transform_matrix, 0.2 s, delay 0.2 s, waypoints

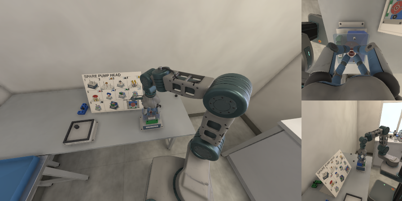R 386 254 1004, 1 -1 -100, 90 -43 1, 21, tips 0 -20 157, 19 0 157, 0 20 157, -20 0 157. Base. Head 12 49. Camera 17 179 1540, 65 13 -75, 20 -98 0
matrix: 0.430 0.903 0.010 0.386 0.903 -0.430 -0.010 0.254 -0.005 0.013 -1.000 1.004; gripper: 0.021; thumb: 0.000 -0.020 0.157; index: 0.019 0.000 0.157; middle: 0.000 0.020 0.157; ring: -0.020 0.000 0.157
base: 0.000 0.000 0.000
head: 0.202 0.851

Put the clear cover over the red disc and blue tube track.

matrix: 0.430 0.903 -0.001 0.386 0.903 -0.430 0.003 0.255 0.002 -0.002 -1.000 1.002; gripper: 0.006; thumb: 0.000 -0.015 0.156; index: 0.011 0.001 0.154; middle: -0.002 0.009 0.153; ring: -0.010 0.001 0.153
